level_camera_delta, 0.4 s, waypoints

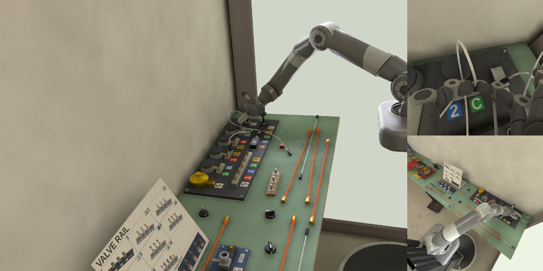R 96 944 1971, -52 72 46, 62 -5 78, 4, tips 0 -15 158, 30 112 167, 0 13 161, -30 112 167. Base. Camera 1019, -6 46 89, 99 12 0

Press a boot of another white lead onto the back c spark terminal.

R500506501497507499496t500525481i500499500m500461466r500500500 B500500500
